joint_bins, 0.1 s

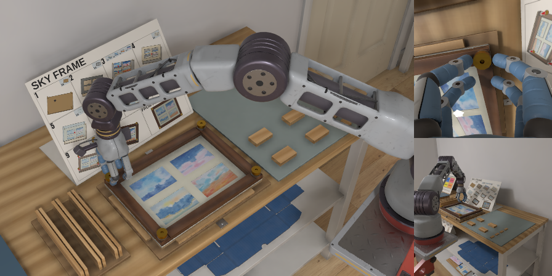R joints -30 61 57 0 62 48, 923 376 859, 0 0 -100, 95 -31 0, 27, tips 18 -21 146, 18 21 147, -18 20 146, -18 -20 146. Torso joints 403. Base. Camera 155 914 1919, 45 -53 -72, -76 -65 0

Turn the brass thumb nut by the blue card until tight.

128 130 124 127 130 84 54 128 128 128 128 128 128 128 128 128 128 128 128 128 128 128 128
